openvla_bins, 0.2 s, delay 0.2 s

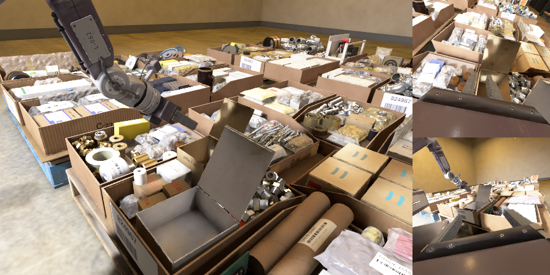R -88 278 151, 25 -38 89, 97 5 -25, 110. L -50 -42 746, 57 30 76, 66 38 -65, 26. Camera 671, 4 -88 -47

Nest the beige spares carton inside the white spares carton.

127 132 130 128 128 128 255 127 132 130 128 128 128 61
